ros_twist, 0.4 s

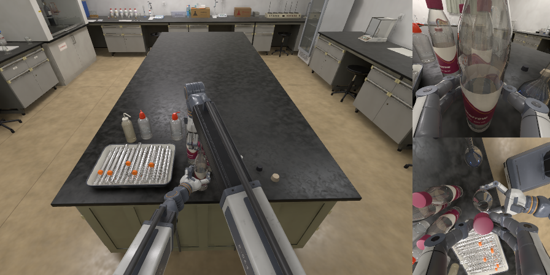R 695 26 293, 1 0 -100, -96 28 0, 24, tips 0 -19 144, 12 22 145, -12 22 146. L 684 9 122, 86 -41 -31, -43 -90 0, 53, tips 0 35 145, 12 -34 146, -12 -35 146. Camera 47 -2 862, 77 -2 -64, -2 -100 0

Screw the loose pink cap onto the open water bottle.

right_twist: {linear: {x: -0.011, y: -0.025, z: -0.027}, angular: {x: 0.00, y: 0.03, z: 0.00}}
right_gripper: {position: 0.009}
right_thumb: {thumb_x: 0.000, thumb_y: 0.000, thumb_z: 0.000}
right_index: {index_x: 0.000, index_y: 0.000, index_z: 0.000}
right_middle: {middle_x: 0.000, middle_y: 0.000, middle_z: 0.000}
left_twist: {linear: {x: -0.002, y: -0.002, z: 0.000}, angular: {x: 0.00, y: 0.00, z: 0.00}}
left_gripper: {position: 0.038}
left_thumb: {thumb_x: 0.000, thumb_y: 0.000, thumb_z: 0.000}
left_index: {index_x: 0.000, index_y: 0.000, index_z: 0.000}
left_middle: {middle_x: 0.000, middle_y: 0.000, middle_z: 0.000}
